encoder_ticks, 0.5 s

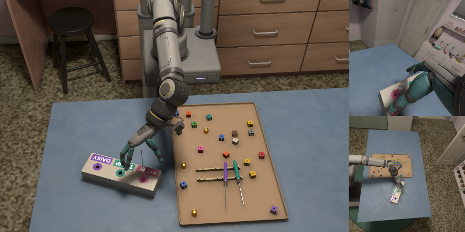R joints 12 43 15 71 124 -53 -66, 651 -115 954, 34 5 -94, 17 -99 0, 81, tips 13 -10 103, 20 88 105, 5 89 105. Torso joints 515. Base. Camera 1356 -87 1852, -70 6 -71, 8 100 0
2185,2532,2216,2858,3457,1445,1293,81,13,-10,103,20,88,105,5,89,105,515,0,0,2048

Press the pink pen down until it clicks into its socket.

2185,2532,2216,2858,3457,1445,1293,67,12,2,105,20,80,106,5,81,105,515,0,0,2048
